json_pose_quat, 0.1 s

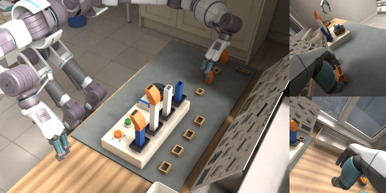R 641 -623 235, 0 0 -100, 97 -26 0, 45, tips 22 26 153, 30 90 155, 6 91 155. L 822 218 84, 0 0 -100, 0 100 0, 55, tips 21 -20 153, 34 -95 155, 9 -96 155. Base. Camera 1240 -1025 1077, -40 62 -68, 83 55 1
{"right": {"position": [0.641, -0.623, 0.235], "rotation": [0.000, -0.792, -0.610, 0.003], "gripper": 0.045, "thumb": [0.022, 0.026, 0.153], "index": [0.030, 0.090, 0.155], "middle": [0.006, 0.091, 0.155]}, "left": {"position": [0.822, 0.218, 0.084], "rotation": [0.000, 0.001, -1.000, -0.001], "gripper": 0.055, "thumb": [0.021, -0.020, 0.153], "index": [0.034, -0.095, 0.155], "middle": [0.009, -0.096, 0.155]}, "base": [0.000, 0.000, 0.000]}

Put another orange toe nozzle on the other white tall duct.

{"right": {"thumb": [0.021, 0.026, 0.153], "index": [0.030, 0.090, 0.154]}, "left": {"position": [0.822, 0.217, 0.073], "gripper": 0.056, "thumb": [0.022, -0.019, 0.154], "index": [0.034, -0.096, 0.155]}}
